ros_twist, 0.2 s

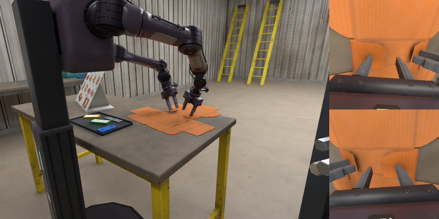R 600 -77 835, 0 42 -91, 1 -91 -42, 56. L 600 45 835, 1 -42 -91, 0 -91 42, 56. Base. Camera -265 -841 1181, 64 72 -28, 74 -67 -2

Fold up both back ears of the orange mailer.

right_twist: {linear: {x: 0.004, y: -0.074, z: 0.140}, angular: {x: -0.14, y: 0.00, z: 0.00}}
right_gripper: {position: 0.056}
left_twist: {linear: {x: 0.006, y: 0.071, z: 0.142}, angular: {x: 0.15, y: 0.03, z: 0.00}}
left_gripper: {position: 0.056}
cmd_vel: {linear: {x: 0.000, y: 0.000}, angular: {z: 0.00}}
